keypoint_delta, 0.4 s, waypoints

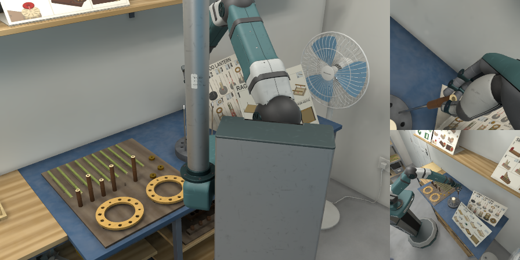R -20 650 1524, 13 99 4, -47 3 88, 7, tips 16 35 125, 24 56 126, 6 59 125. Base. Camera 1764, -1 48 88, 100 2 0

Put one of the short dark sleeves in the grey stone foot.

R476537485548483541545487518t501505499i499497499m500498499
